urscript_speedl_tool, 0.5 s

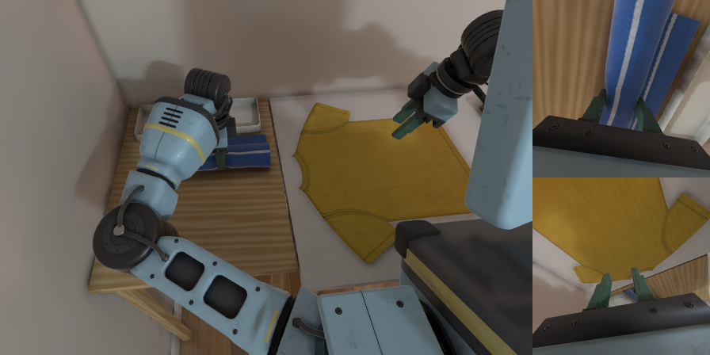R 280 438 461, -29 94 16, -27 7 -96, 35. L -114 571 496, 0 100 6, -11 -6 99, 49. Base. Camera 612, 0 80 60, 100 0 0

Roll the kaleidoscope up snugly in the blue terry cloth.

speedl(in_tool([0.000, 0.000, 0.000, 0.00, 0.00, 0.00]), a=5) # right
rq_move(173) # right
speedl(in_tool([0.001, 0.005, 0.004, 0.92, -0.01, 0.01]), a=5) # left
rq_move(152) # left
set_base([0.000, 0.000, 0.000])
